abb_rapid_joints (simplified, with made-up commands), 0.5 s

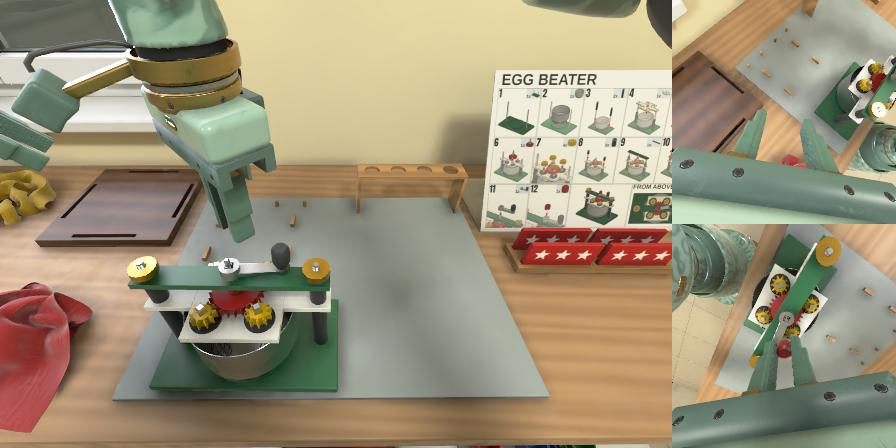R joints 136 -6 -98 78 -88 106 94, 423 100 1077, -1 -1 -100, 73 69 -1, 17. L joints 136 72 -107 89 153 -93 -16, 540 368 1090, 29 -53 -80, -87 -48 0, 42. Torso joints 239. Base. Head 0 42. Camera 193 1 1279, 74 0 -67, 0 -100 0
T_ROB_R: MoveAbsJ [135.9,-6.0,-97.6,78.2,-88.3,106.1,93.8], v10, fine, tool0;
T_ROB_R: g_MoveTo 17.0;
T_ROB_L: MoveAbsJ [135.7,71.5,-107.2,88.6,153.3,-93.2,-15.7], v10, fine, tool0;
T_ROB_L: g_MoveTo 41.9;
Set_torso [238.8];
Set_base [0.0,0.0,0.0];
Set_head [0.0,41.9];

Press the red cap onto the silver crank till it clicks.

T_ROB_R: MoveAbsJ [134.5,-10.6,-96.8,76.0,-88.4,104.2,97.0], v80, fine, tool0;
T_ROB_R: g_MoveTo 0.0;
T_ROB_L: MoveAbsJ [135.7,71.6,-107.2,88.5,153.4,-93.2,-15.7], v10, fine, tool0;
Set_base [0.0,-0.1,0.0];
